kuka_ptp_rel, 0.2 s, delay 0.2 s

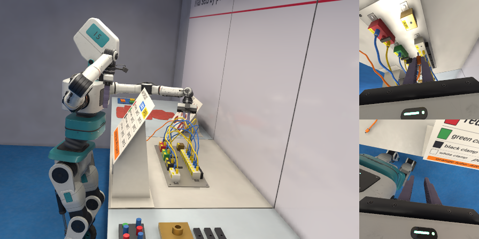R joints 137 57 -79 126 -34 112 66, 211 -222 358, -5 -1 -100, 29 -96 0, 32. L joints 90 26 -83 42 -60 82 108, 640 145 177, 4 -60 -80, 100 6 0, 12. Torso joints 383. Base. Camera 659 -1840 752, -3 97 -25, 99 6 11

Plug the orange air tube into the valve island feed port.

L: PTP_REL {A1 -5.97, A2 2.01, A3 3.44, A4 4.02, A5 3.50, A6 -7.78, A7 -0.93}
L: GRIP(0.4)
